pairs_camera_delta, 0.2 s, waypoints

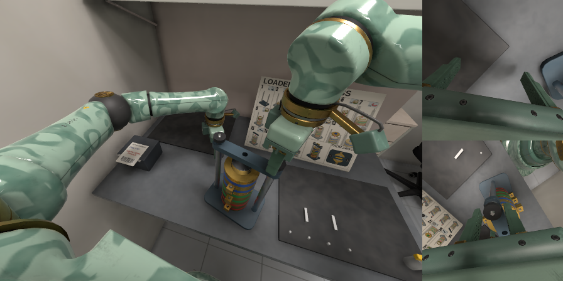R 139 44 325, 1 70 72, -69 52 -50, 40. L 10 17 647, -2 69 72, 18 71 -68, 110. Base. Camera 538, 0 -70 -72

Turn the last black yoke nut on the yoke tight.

R: position x=+0 y=+0 z=+1 rotation rx=-0.6 ry=-34.2 rz=-35.2 | L: position x=+0 y=+0 z=+0 rotation rx=-0.2 ry=+0.3 rz=-0.2 | base forward=+0 left=+0 turn_left=+0.0
